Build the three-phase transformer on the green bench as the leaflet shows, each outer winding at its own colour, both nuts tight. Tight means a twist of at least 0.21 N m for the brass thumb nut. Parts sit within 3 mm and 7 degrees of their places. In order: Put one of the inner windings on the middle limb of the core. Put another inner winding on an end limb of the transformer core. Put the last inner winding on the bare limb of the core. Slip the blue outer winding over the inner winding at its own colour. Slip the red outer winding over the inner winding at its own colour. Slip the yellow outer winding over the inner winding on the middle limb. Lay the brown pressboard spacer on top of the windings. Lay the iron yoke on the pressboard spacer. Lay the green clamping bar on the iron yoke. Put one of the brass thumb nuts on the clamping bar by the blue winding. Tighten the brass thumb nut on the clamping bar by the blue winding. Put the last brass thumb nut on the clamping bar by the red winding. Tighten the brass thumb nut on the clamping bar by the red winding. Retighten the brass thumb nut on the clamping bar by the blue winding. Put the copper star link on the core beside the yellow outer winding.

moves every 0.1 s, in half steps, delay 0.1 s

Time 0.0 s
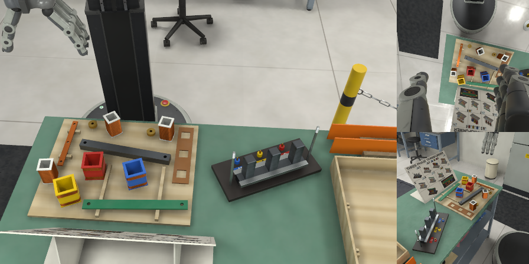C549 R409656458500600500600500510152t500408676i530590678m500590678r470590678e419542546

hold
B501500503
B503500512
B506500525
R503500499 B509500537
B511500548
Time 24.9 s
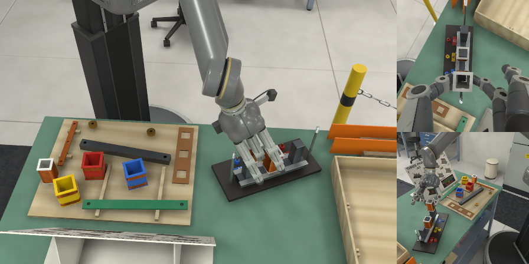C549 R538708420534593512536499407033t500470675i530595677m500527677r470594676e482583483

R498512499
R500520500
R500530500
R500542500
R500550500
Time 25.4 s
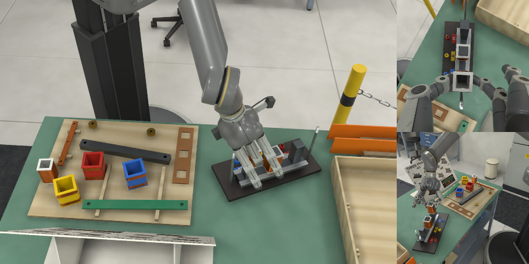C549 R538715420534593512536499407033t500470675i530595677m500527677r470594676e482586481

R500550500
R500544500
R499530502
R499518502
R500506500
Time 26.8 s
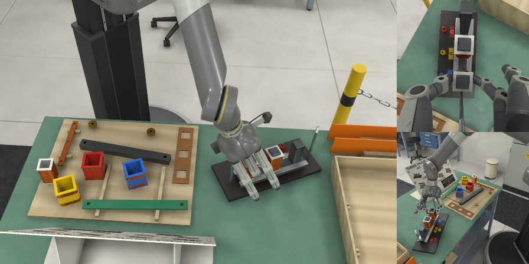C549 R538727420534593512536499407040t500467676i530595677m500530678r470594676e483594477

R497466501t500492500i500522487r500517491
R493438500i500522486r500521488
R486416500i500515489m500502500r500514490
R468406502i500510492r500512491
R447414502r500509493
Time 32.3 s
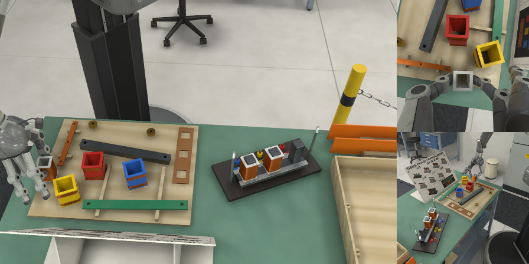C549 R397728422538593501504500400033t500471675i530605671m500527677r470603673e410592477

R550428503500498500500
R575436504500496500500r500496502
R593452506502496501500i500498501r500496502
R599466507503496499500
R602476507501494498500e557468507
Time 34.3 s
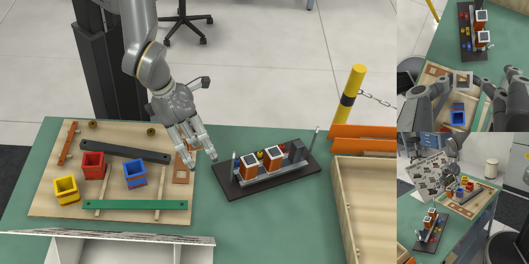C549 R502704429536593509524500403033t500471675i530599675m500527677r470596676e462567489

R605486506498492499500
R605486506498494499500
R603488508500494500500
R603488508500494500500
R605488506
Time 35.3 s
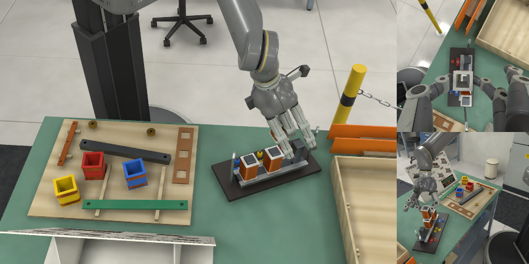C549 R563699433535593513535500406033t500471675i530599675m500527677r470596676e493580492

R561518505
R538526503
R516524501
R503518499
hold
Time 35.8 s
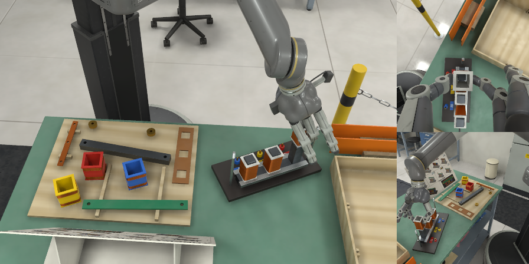C549 R573705434535593513535500406033t500471675i530599675m500527677r470596676e499587491

R497500501500498500500
R498498499
hold
hold
R499502502500502500500
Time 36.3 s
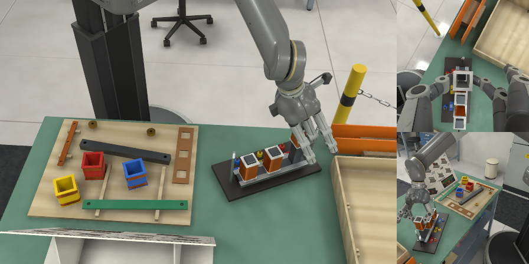C549 R572706433535593513536500407033t500471675i530599675m500527677r470596676e499587490

R499508502498502499500
R499510502498502499500
R499508502
R500510500
R500512500
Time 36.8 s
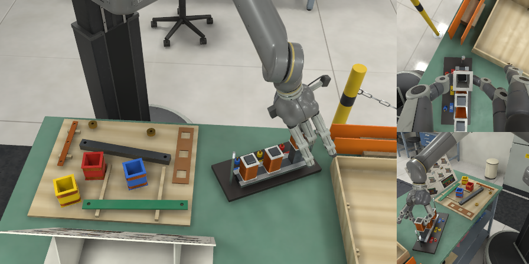C549 R572708434535593512535499406033t500471675i530599675m500527677r470596676e499588490

R500520500
R500528500
R500542500
R500550500
R498552499
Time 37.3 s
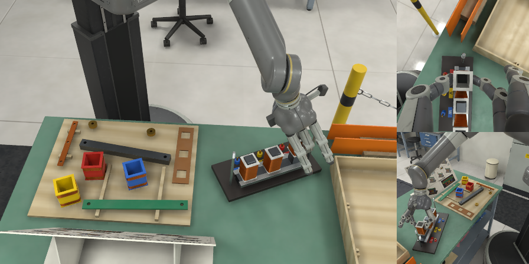C549 R572719434535593512535499406033t500471675i530599675m500527677r470596676e500594487

R498544499
R498530499
R500518500
hold
hold
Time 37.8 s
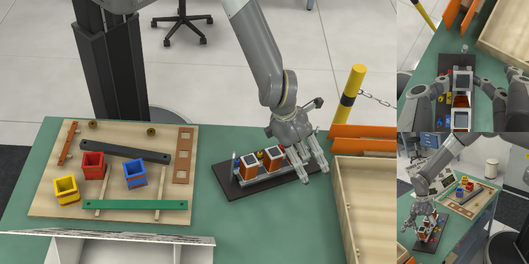C549 R572727434535593512535499406033t500471675i530599675m500527677r470596676e501599485

hold
Rt500515495m500477492
Rt500499500m500499500
Rt500498500m500501500
Rt500498500m500502500
Rt500497500m500503500
R499498502t500492500i500507496m500508500r500508496
R499484502t500482500i500515491m500517500r500517490
R498466499t500485500i500520487r500517490
R494436499r500516489
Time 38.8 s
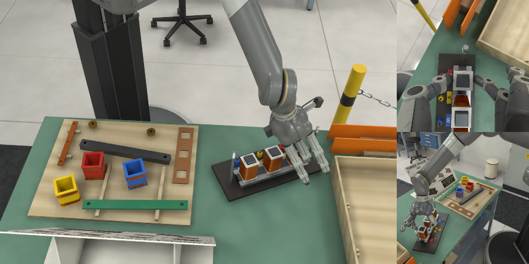C549 R572725434535593512535499406053t500461675i530605672m500537678r470603673e501598486

R485414498t500496500i500511491r500514490
R466404498501500503500t500499501i500507494r500510492
R445412494500500504500r500506495e473432528
R421434491499500506500r500503497
R405458490499500509500i500501499m500501501
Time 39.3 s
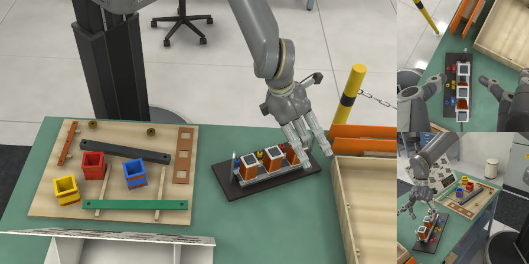C549 R565704433534593511534498406072t500451676i530624658m500546677r470623659e495582492

R395484487500500512500
R391502486500500512500
R390514488498500511500
R391516489497500512500
R392516488496502514500
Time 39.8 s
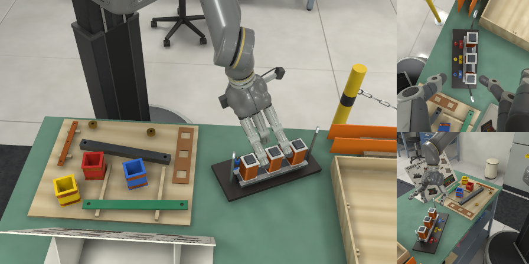C549 R537700430527596509534499406073t500451676i530624657m500547678r470624657e485572494

R394518489496502514500
R394518489496500514500
R392516488498502515500
R394516489497502512500
R394518489497500512500
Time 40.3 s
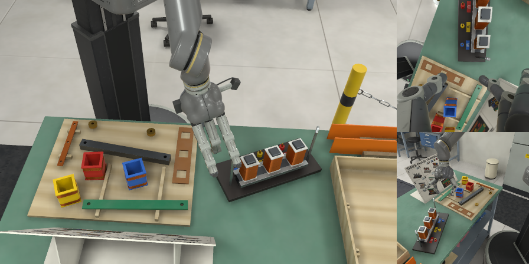C549 R506704426515599505533500405073t500451676i530624657m500547678r470624657e478569493

R394518489496500514500
R394520489497502512500
R396524490495502511500
R396532490496502510500
R410542489497500508500
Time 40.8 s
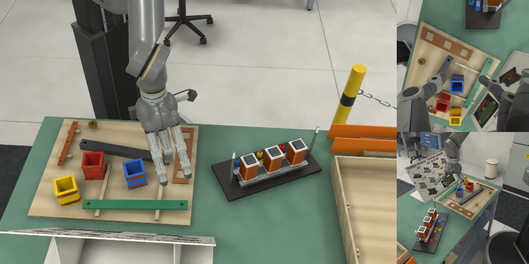C549 R474711423503600501532500405073t500451676i530624657m500547678r470624657e469570488

R425552491499500506500
R451554496
R473550498
R488536500
R497522501
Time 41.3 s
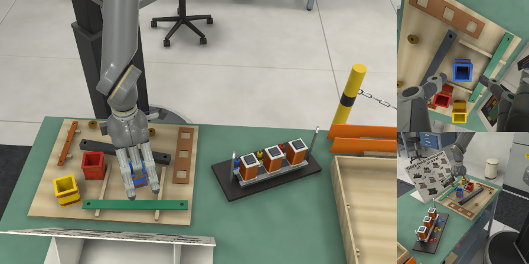C549 R459723421500600501531501405073t500451676i530624657m500547678r470624657e465576481

R500510500
hold
hold
hold
R500512500
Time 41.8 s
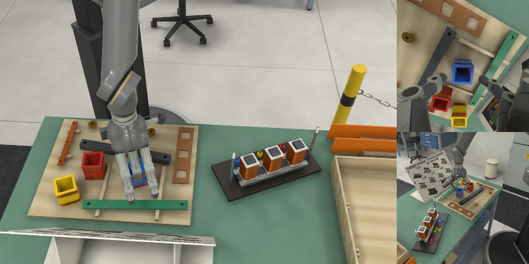C549 R459727421500600500531500405073t500451676i530624657m500547678r470624657e465578480

R500524500
R500536500
R500538500t500504500m500496500
R500530500t500512500m500488500
R501518498t500512500m500488500
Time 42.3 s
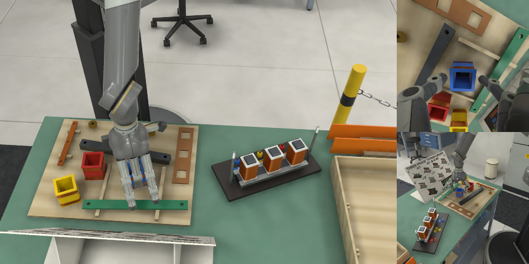C549 R459735421500600500531500405066t500455676i530624657m500543678r470624657e465584476

Rt500512500m500488500
Rt500507498i500498502m500490497r500498502
Rt500516495i500495505m500476492r500495505
R500500500t500526491i500493506m500460484r500493506
Rt500529490i500492507m500457482r500492506
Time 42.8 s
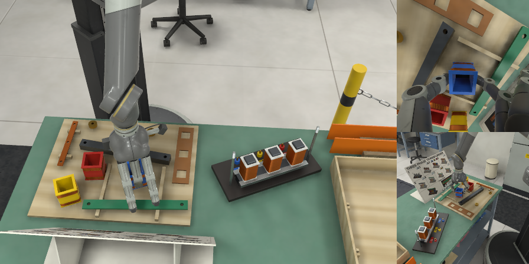C549 R459736421500600500531500405050t500462675i530620661m500535678r470621661e465585475

Rt500531490i500492506m500454481r500492506
Ri500492506r500492506
Rt500531490i500492506r500492505
R500496500i500492505r500492505
R500484500i500495503r500492505
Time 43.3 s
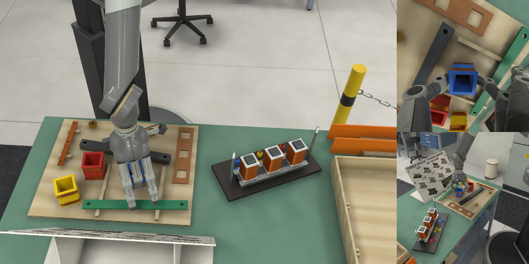C549 R459736421500600500531500405049t500463675i530610669m500535678r470609669e465585475

R500468500i500498501r500492505
R504444500i500497502r500492504
R513422501
R532408501
R549406500t500530490i500499500r500496502
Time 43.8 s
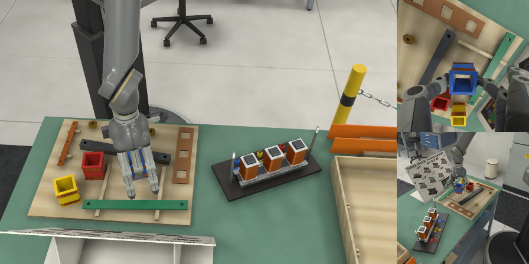C549 R461723421500600500531500405049t500463675i530604673m500535678r470598675e465577481

R568416500500498500500e540462549
R583428499e546474543
R594440500502498501500i500497501m500455481r500499500e543484534
R597450499i500495502
R602460499500498500500
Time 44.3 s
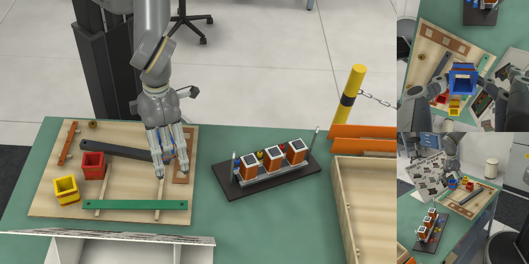C549 R482703421500600500532500405049t500463675i530601674m500535678r470594677e475567493

R602462499500496500500i500495502
R603462500
R603464500500498500500
R603468500
R604474499501498498500
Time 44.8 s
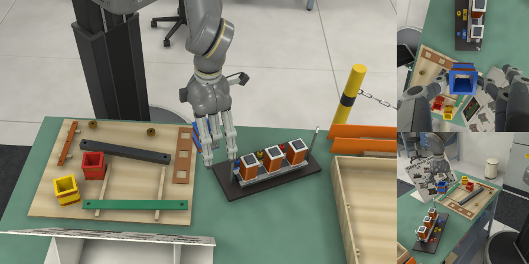C549 R510693421499600500534500406049t500463675i530595676m500535678r470594676e486568499

R604492499
R602514499500498500500
R580544500
R552564499
R524564499
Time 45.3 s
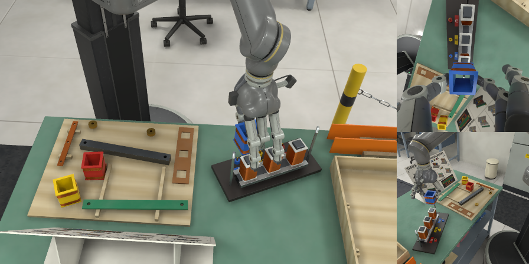C549 R537700421499600501536501407049t500463675i530595676m500535678r470594676e500581497

R507552500
R500536500
R497522501
hold
hold
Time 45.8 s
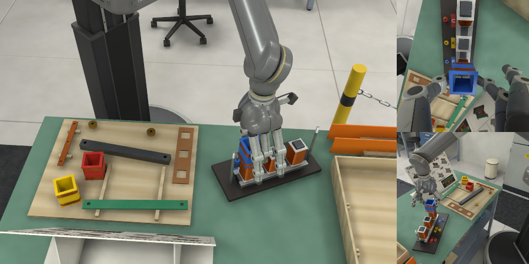C549 R538709420499600500536501407049t500463675i530595676m500535678r470594676e502586494

hold
R500498500
R500498500
hold
R499500502498500499500
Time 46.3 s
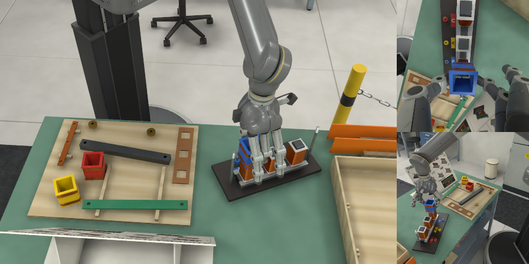C549 R538709420500600500536500407049t500463675i530595676m500535678r470594676e502586494

R499506502
R498508503499500497500
R497508501
R498508499
R500508500
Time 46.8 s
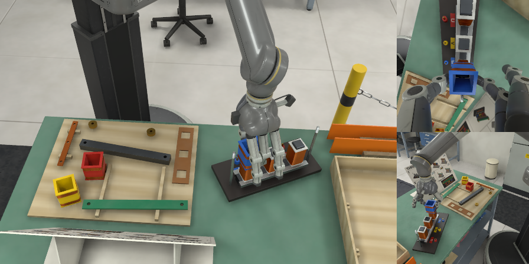C549 R538712420501600499536499407049t500463675i530595676m500535678r470594676e502586494

R499514502
R499520502
R499532502
R500542500
R500548500
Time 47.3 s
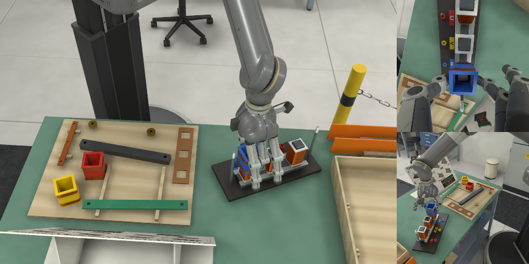C549 R538720421501600500536499407049t500463675i530595676m500535678r470594676e503591492

R500544500
R500534500
R500520500
R499510502
hold
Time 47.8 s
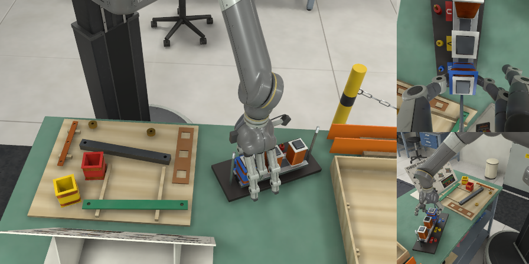C549 R538729421501600499536499407049t500463675i530595676m500535678r470594676e504596489

hold
Rt500516496m500475493
Rt500499500m500499500
Rt500498500m500501500
Rt500497500m500502500
Rt500497500m500502500
R500498500t500492500i500508496m500507500r500509496
R500484500t500491500i500516491m500510500r500519490
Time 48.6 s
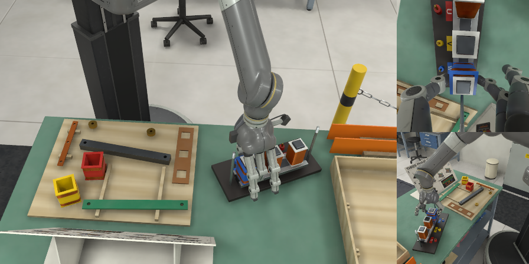C549 R538729421501600499536499407056t500460675i530595676m500539678r470594676e504596489

R498464499i500517490m500507500r500520488
R493436500i500516490r500516489
R485414502i500512491r500513490
R466408502500496500500i500510492r500509493
R441416504501490503500i500508494r500506495
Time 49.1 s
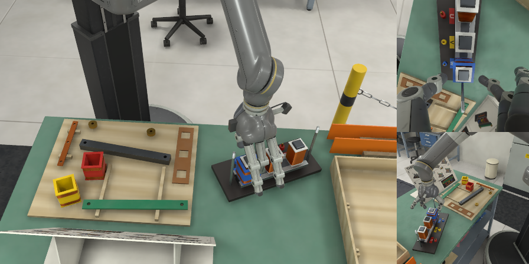C549 R536716421501600499536498407072t500452675i530617663m500547678r470618662e501587493

R417440505501480503500i500505497
R403468506502472501500i500502498
R395494506502468501500
R395512506502464501500
R401520507502464501500
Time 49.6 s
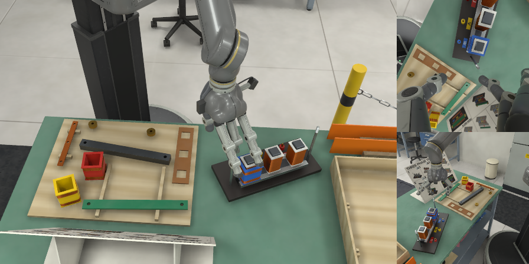C549 R511703422501600499557498418072t500452675i530624657m500547678r470624657e483570495

R407520506502464501500
R410522508501464503500
R411522506501464503500
R414520506500464500500e455496486
R414520506500464500500e452498487
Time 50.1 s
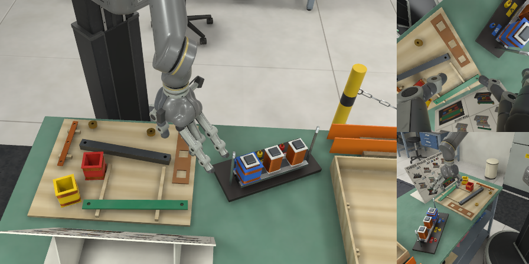C549 R485709424500600499583499444072t500452675i530624657m500547678r470624657e469567491

R411522506500464500500
R409522507502464501500
R407522506502464501500
R406524508500464500500
R401526507499466502500
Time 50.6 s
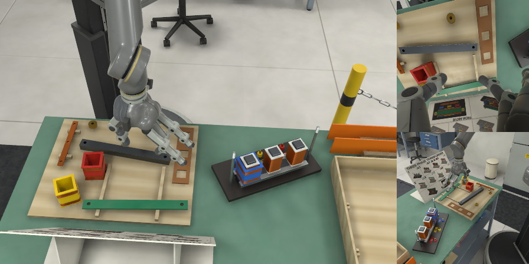C549 R463714426500600500596500473072t500452675i530624657m500547678r470624657e456568487

R397526507499466502500
R403526506500472500500
R413526507500478500500
R430526506500486500500
R448524503
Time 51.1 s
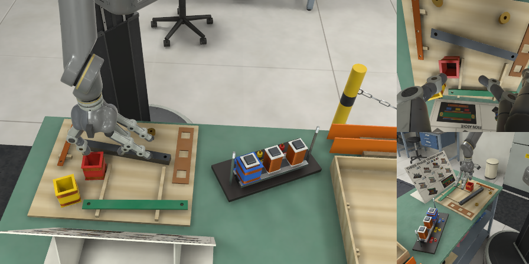C549 R434722428500600500600500504072t500452675i530624657m500547678r470624657e435572483

R468520502
R488516500499500502500
R497508501
hold
R500500500
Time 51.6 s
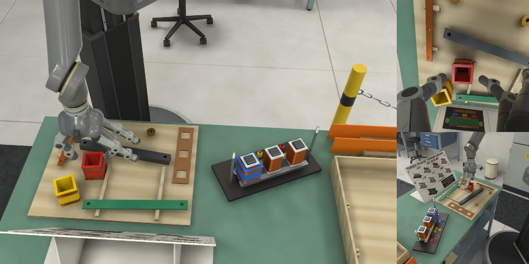C549 R429727428500600500600500505072t500452675i530624657m500547678r470624657e433574482

hold
hold
hold
R499512502
R500524500
